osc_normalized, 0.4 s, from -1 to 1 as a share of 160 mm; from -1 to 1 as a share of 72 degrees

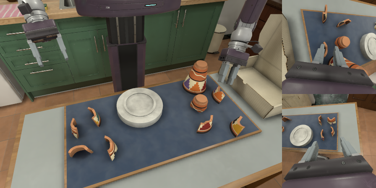R 304 -301 236, 69 22 -69, 30 -95 0, 70. L 394 341 110, 52 -36 -78, -25 -93 26, 30. Camera 824 -108 561, -68 15 -72, 20 98 1

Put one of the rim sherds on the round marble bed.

[0.003, 0.002, -0.001, 0.000, 0.000, 0.000, -0.49, -0.057, -0.003, -0.089, 0.004, 0.001, -0.030, 0.37]
